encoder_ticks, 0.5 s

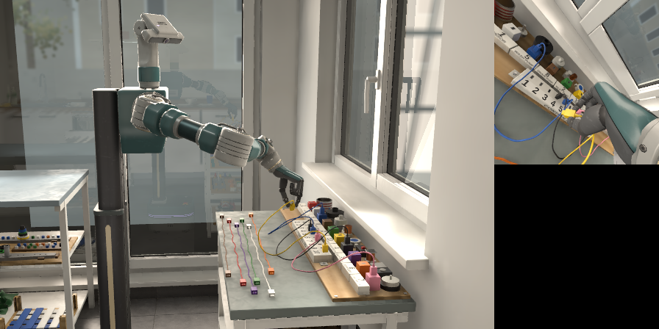R joints 74 44 -94 113 32 -81 75, 542 -123 946, 3 -20 -98, 100 -2 3, 6, tips 17 32 124, 16 59 126, 7 45 64, -10 43 57, -22 42 51. Torso joints 766. Base. Camera 187 -1806 1434, 11 97 -20, 99 -11 1
2892,2544,977,3335,2416,1124,2904,6,17,32,124,16,59,126,7,45,64,-10,43,57,-22,42,51,766,0,0,2048

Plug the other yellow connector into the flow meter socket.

2933,2471,918,3081,2410,1174,2728,0,18,47,120,18,44,120,7,45,63,-10,43,56,-21,42,51,765,0,0,2048
